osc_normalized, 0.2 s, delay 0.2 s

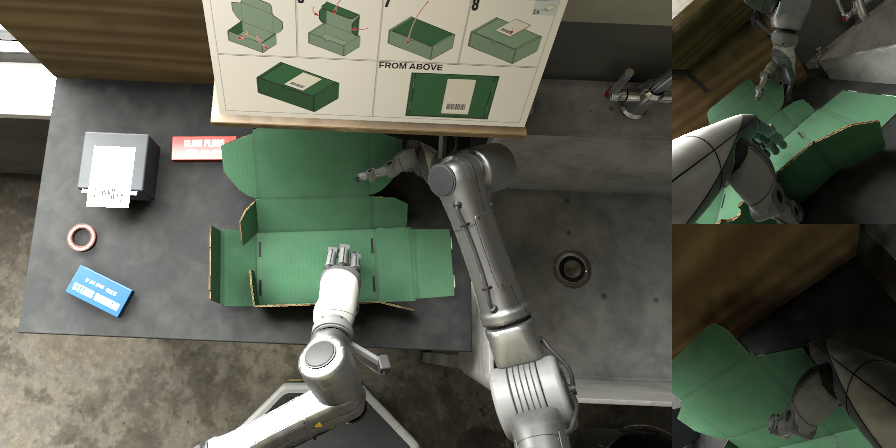R 692 -83 84, -16 93 -34, 61 -18 -77, 51, tips 13 17 134, 25 84 135, 6 83 135, -11 84 131. L 488 -50 27, 21 -2 -98, -97 9 -21, 80, tips 11 -3 134, 25 -99 135, 6 -99 136, -11 -100 131. Base. Camera 381 -25 1079, 20 0 -98, 1 -100 1

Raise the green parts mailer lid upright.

[0.004, 0.004, -0.007, 0.000, 0.000, 0.000, 0.29, 0.003, 0.016, 0.000, 0.000, -0.020, 0.000, 0.000, -0.020, 0.000, 0.000, -0.020, 0.000, 0.000, 0.000, 0.000, 0.000, 0.000, 0.000, -0.54, 0.000, 0.000, 0.000, 0.000, 0.000, 0.000, 0.000, 0.000, 0.000, 0.000, 0.000, 0.000, 0.000, 0.000, 0.000]
